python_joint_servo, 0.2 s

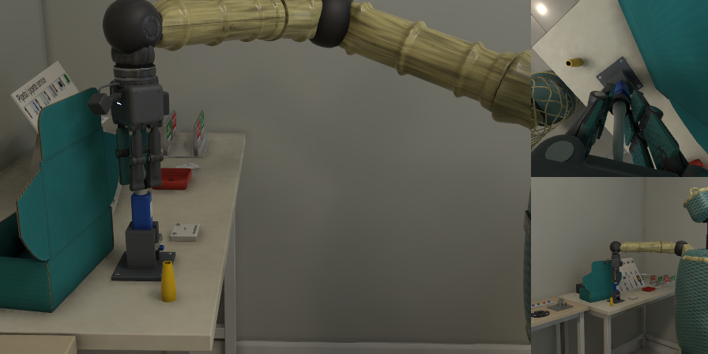R joints 107 28 82 90 105 90 -164, 791 -29 165, 0 0 -100, 71 -70 0, 25. Torso joints 518. Camera 436 925 485, 15 -94 -31, -99 -16 1
arm.servo_j([1.874, 0.485, 1.432, 1.567, 1.837, 1.573, -2.869])
arm.gripper.move(0.025)
torso.move(0.518)

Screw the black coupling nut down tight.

arm.servo_j([1.892, 0.480, 1.405, 1.566, 1.849, 1.561, -2.599])
arm.gripper.move(0.000)
